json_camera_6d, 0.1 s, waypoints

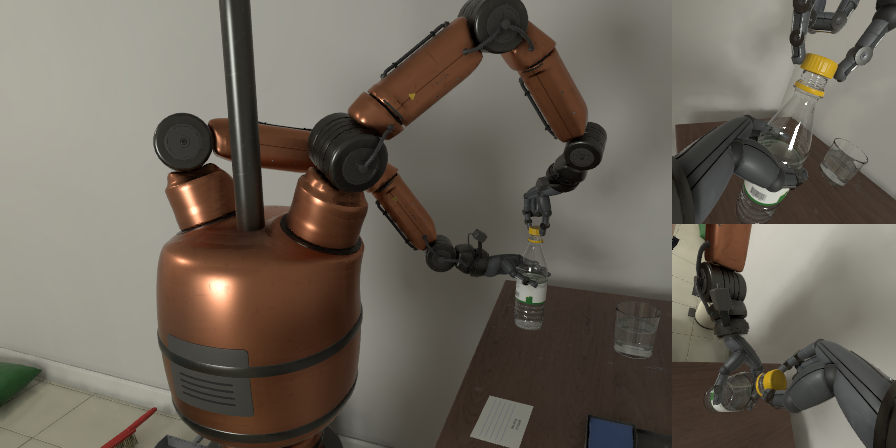R 422 7 1252, 3 95 30, -35 -27 90, 16, tips 13 19 105, 12 58 106, 5 37 56, -8 35 50. L 434 119 1274, 71 49 -50, -67 25 -70, 44, tips 13 -14 104, 18 -72 106, 4 -70 105, -11 -74 102. Camera 617, -3 -95 -30
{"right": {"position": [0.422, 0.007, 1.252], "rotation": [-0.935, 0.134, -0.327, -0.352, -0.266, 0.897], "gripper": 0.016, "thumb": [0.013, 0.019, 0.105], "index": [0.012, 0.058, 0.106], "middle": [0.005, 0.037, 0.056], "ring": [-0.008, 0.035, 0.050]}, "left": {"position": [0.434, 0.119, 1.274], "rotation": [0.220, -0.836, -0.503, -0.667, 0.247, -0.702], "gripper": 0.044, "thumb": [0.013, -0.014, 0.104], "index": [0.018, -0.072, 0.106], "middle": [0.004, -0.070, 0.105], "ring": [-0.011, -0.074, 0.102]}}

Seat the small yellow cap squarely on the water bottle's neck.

{"right": {"position": [0.423, 0.012, 1.253], "rotation": [-0.936, 0.123, -0.330, -0.351, -0.265, 0.898], "gripper": 0.002, "thumb": [0.013, 0.025, 0.104], "index": [0.013, 0.053, 0.104], "middle": [0.005, 0.037, 0.057], "ring": [-0.008, 0.035, 0.050]}, "left": {"position": [0.434, 0.119, 1.274], "rotation": [0.230, -0.833, -0.503, -0.658, 0.248, -0.711], "gripper": 0.029, "thumb": [0.012, -0.036, 0.099], "index": [0.018, -0.067, 0.106], "middle": [0.003, -0.059, 0.103], "ring": [-0.010, -0.068, 0.102]}}
